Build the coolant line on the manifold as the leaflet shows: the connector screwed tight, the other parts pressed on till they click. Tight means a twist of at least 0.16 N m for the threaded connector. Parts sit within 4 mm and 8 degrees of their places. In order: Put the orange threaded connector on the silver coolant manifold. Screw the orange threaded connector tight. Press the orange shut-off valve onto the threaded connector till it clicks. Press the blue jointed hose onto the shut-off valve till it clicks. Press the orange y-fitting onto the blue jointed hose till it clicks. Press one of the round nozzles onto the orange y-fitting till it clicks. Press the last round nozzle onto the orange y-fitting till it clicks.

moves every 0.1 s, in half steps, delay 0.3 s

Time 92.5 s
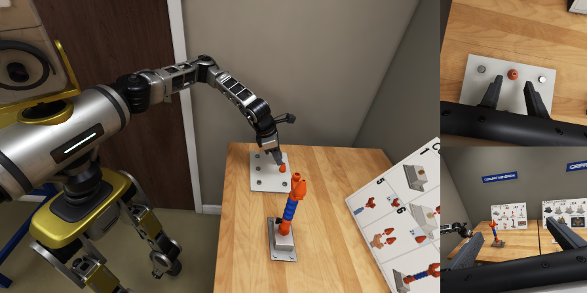C540 R424534265599510511512491401110e342593244 L556645399544590494487500401038e487583457

L522544496
L518538498
L512526499
L506514499
hold
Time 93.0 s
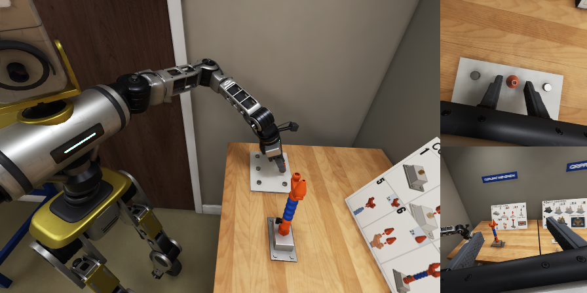C540 R424534265599510511512491401110e342593244 L560654398543590494487500401038e490585454

L502500500e504492498
L502500500500500500462
hold
hold
hold
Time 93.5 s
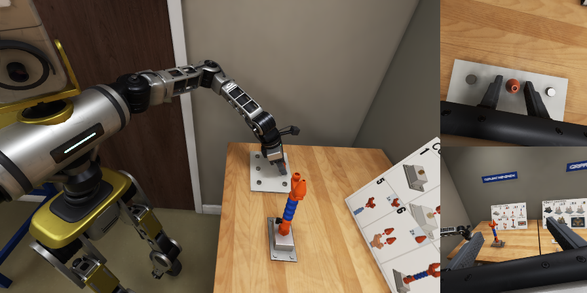C540 R424534265599510511512491401110e342593245 L561656398544590494487500401033e491586453

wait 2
L500486500
L498470498
L494452485
L489438469500502502500
L483428454
L480422444500502500500
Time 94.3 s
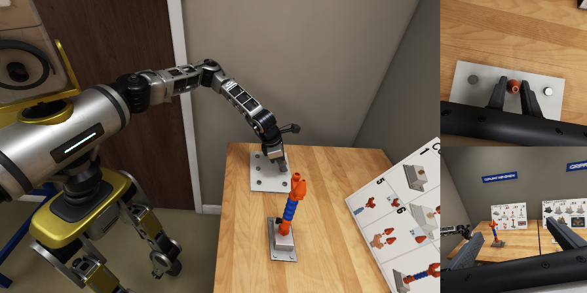C540 R424534265599510511512491401110e342593245 L561653398544590494487500401024e491585453

L479422438500504500500
L477426434500504500500
L477428432500504500500
L477428432
L474428430500502500500e537478454
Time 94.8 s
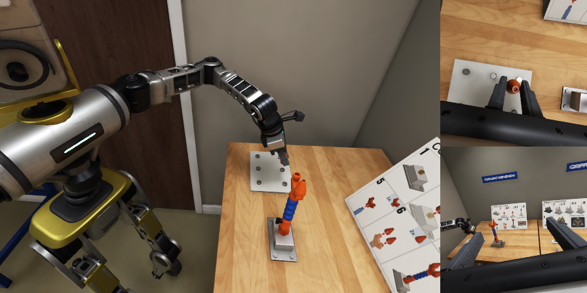C540 R424534265599510511512491401110e342593245 L556633385543590493484500401024e494582450

L476430430500504500500e534472446
L476432428
L474434428500504500500
L476434426500504500500
L476440426
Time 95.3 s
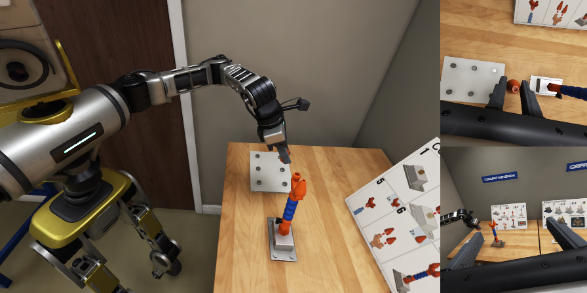C540 R424534265599510511512491401110e342593245 L550615368543590492482500402024e504577438

L479450432500502500500
L482464444500504500500
L488478459
L493490473
L499498486
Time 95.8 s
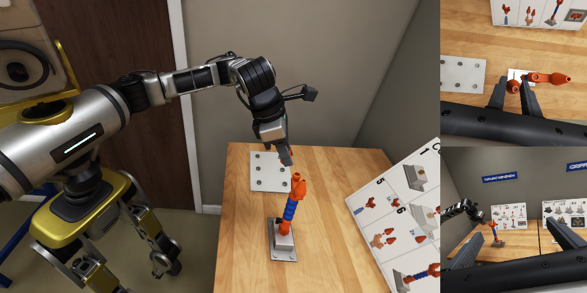C540 R424534265599510511512491401110e342593245 L542596346543590491479500402024e511570419

L500500496
hold
hold
L508502497
L515502494
L525504489
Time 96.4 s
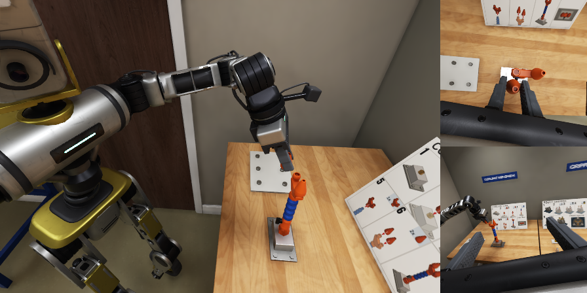C540 R424534265599510511512491401110e342593245 L540593340543590490477500403024e512568413

L529508489
L523512491
L512514495
L504514500
L502514500
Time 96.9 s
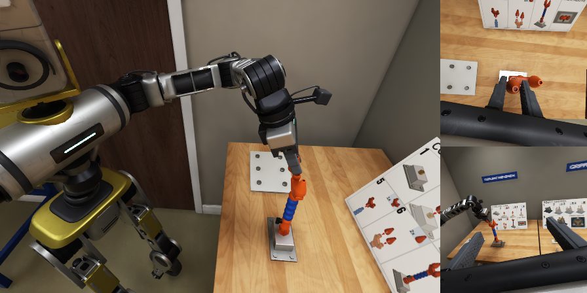C540 R424534265599510511512491401110e342593245 L545594338542590490478500403024e513568410

L502514500
L500514500
L500516500
L500520500
L500526500
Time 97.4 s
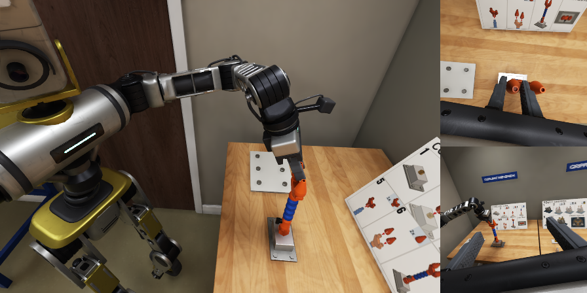C540 R424534265599510511512491401110e342593245 L547598337543590490477500403024e513570410

L500528500
L502526500
L502520500
hold
hold
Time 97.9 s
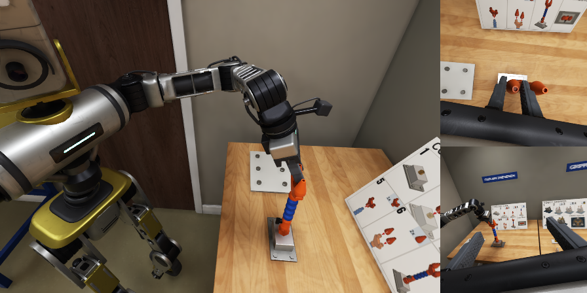C540 R424534265599510511512491401110e342593245 L547600337544589490478500403024e513571411

L500508500
L500500500
L500498500
hold
hold
hold
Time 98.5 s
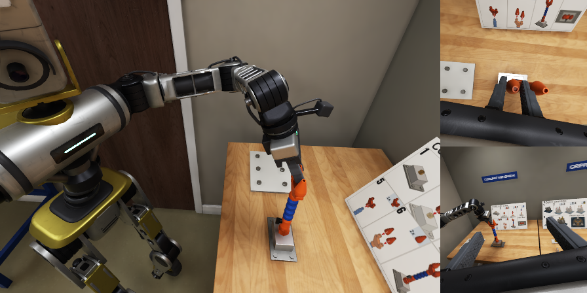C540 R424534265599510511512491401110e342593245 L547600337543590490477500403024e513571411

L500498500500500500514
L500498500500500500509
hold
hold
hold
hold
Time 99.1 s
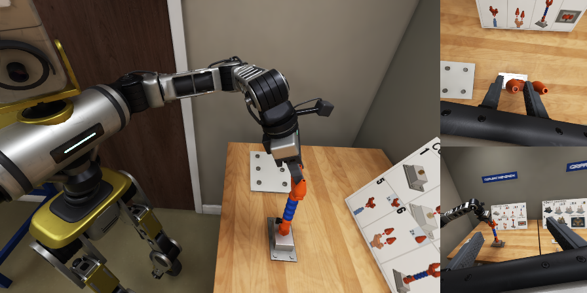C540 R424534265599510511512491401110e342593244 L547600337543590490477500403033e513571411

L494490501
L488476501
L480458504
L473446507500500498500e494468505
L465444512499500492500
L462450518496500484500
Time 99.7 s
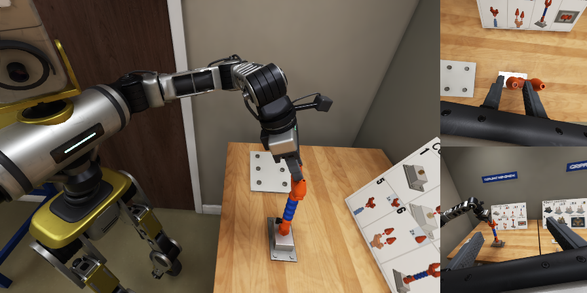C540 R424534265599510511512491401110e342593245 L545596337542590490477500403033e513570411

L460460524496500482500e486470536
L459472529496500484500e484470538
L466482522497500488500
L479490514499500492500
hold
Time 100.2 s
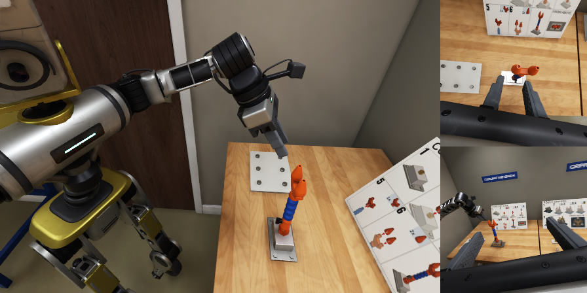C540 R424534265599510511512491401110e342593244 L535583342553584488477500403033e510562416

L498500502
hold
hold
hold
hold
